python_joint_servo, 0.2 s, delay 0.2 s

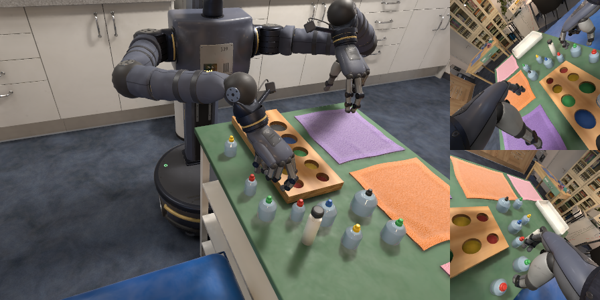R joints 97 18 -82 65 83 -66 14, 683 -28 97, -1 0 -100, 83 56 -1, 60, tips 15 9 124, 24 84 126, 6 84 125, -10 40 66, -21 39 59. L joints 100 54 -66 110 76 -97 52, 523 233 189, 0 0 -100, -100 0 0, 96, tips 15 12 123, 23 -106 124, 6 -106 125, -10 -40 66, -21 -39 60. Torso joints 451. Base. Camera 1148 -320 600, -73 27 -63, 30 95 5
right.servo_j([1.684, 0.317, -1.435, 1.135, 1.453, -1.151, 0.249])
right.gripper.move(0.060)
right.move_thumb(0.015, 0.009, 0.124)
right.move_index(0.024, 0.084, 0.126)
right.move_middle(0.006, 0.084, 0.125)
right.move_ring(-0.010, 0.040, 0.066)
right.move_little(-0.021, 0.039, 0.059)
left.servo_j([1.746, 0.938, -1.155, 1.926, 1.324, -1.689, 0.916])
left.gripper.move(0.096)
left.move_thumb(0.015, 0.012, 0.123)
left.move_index(0.023, -0.106, 0.124)
left.move_middle(0.006, -0.106, 0.125)
left.move_ring(-0.010, -0.040, 0.066)
left.move_little(-0.021, -0.039, 0.060)
torso.move(0.451)
base.move(0.000, 0.000, 0.000)

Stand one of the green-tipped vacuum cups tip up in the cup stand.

right.servo_j([1.635, 0.278, -1.444, 0.990, 1.436, -1.085, 0.177])
left.move_little(-0.021, -0.039, 0.059)
